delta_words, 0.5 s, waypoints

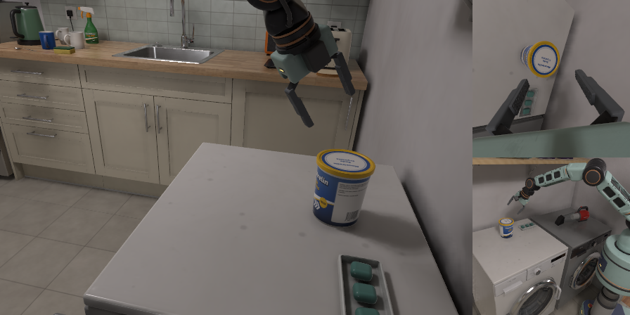R 165 169 564, 54 82 20, 77 -57 28, 80. Camera 415, 2 44 90, 100 -4 0

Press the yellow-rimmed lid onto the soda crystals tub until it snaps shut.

R left 2 up 1 near 1 tipaway 0
